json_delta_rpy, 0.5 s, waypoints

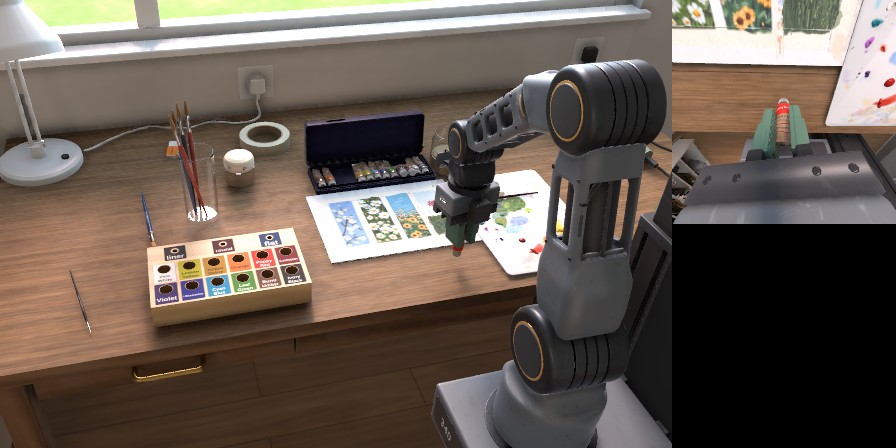R 49 -336 66, -1 1 -100, -98 -20 0, 16. Base. Camera 525 496 794, -23 -76 -61, -96 27 3

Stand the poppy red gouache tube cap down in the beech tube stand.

{"arm": {"position": {"x": 187.4, "y": -27.9, "z": 36.1}, "rotation": {"roll": -0.2, "pitch": 0.2, "yaw": -6.9}, "grip": 0.00}}
